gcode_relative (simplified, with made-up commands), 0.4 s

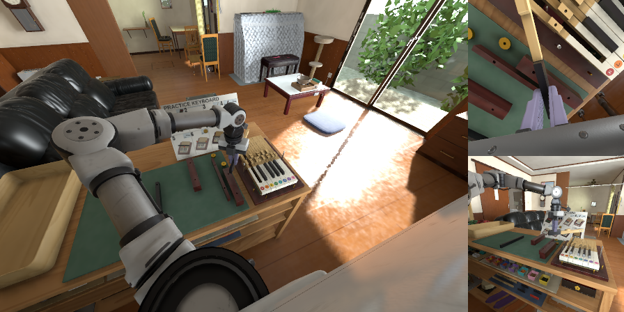R 665 -193 161, 0 0 -100, -63 -78 0, 10. Base. Camera 244 -30 659, 65 -25 -72, -37 -93 0

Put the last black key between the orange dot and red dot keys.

G91 G1 X-29.2 Y-72.6 Z-19.9 A-0.1 B-0.1 C25.4 S0.1
